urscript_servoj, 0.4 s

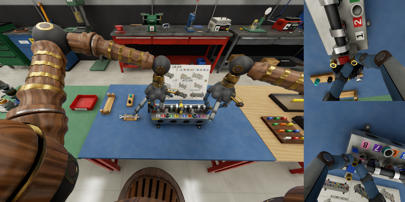R joints 63 96 -89 120 96 -88 -13, 582 -292 179, 0 0 -100, 33 94 0, 12, tips 0 -15 179, 146 0 157, 0 16 179, -143 0 160. L joints 34 108 -96 123 102 -80 131, 522 70 179, -1 9 -100, -71 -70 -5, 12, tips 0 15 179, 146 0 157, 0 -17 179, -146 0 157. Torso joints 267. Base. Head 10 48. Camera 114 12 690, 65 12 -75, 18 -98 0
servoj([1.0976, 1.6745, -1.5448, 2.1031, 1.6687, -1.5369, -0.2316]) # right
rq_move(240) # right
set_thumb([0.000, -0.015, 0.179]) # right
set_index([0.146, 0.000, 0.157]) # right
set_middle([0.000, 0.016, 0.179]) # right
set_ring([-0.143, 0.000, 0.160]) # right
servoj([0.5928, 1.8845, -1.6757, 2.1530, 1.7833, -1.4017, 2.2912]) # left
rq_move(239) # left
set_thumb([0.000, 0.015, 0.179]) # left
set_index([0.146, 0.000, 0.157]) # left
set_middle([0.000, -0.017, 0.179]) # left
set_ring([-0.146, 0.000, 0.157]) # left
set_torso([0.267])
set_base([0.000, 0.000, 0.0000])
set_head([0.1762, 0.8409])

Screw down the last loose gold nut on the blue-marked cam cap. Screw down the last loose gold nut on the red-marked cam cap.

servoj([1.0994, 1.6930, -1.5573, 2.1026, 1.6804, -1.5158, 0.0606]) # right
rq_move(255) # right
set_thumb([0.000, -0.009, 0.176]) # right
set_index([0.141, 0.000, 0.161]) # right
set_middle([0.000, 0.007, 0.174]) # right
set_ring([-0.142, 0.000, 0.161]) # right
servoj([0.5945, 1.8631, -1.6629, 2.1526, 1.7730, -1.4241, 2.0107]) # left
rq_move(255) # left
set_thumb([0.000, 0.009, 0.175]) # left
set_index([0.139, 0.000, 0.164]) # left
set_middle([0.000, -0.005, 0.172]) # left
set_ring([-0.139, 0.000, 0.163]) # left
set_base([0.000, 0.000, 0.0002])
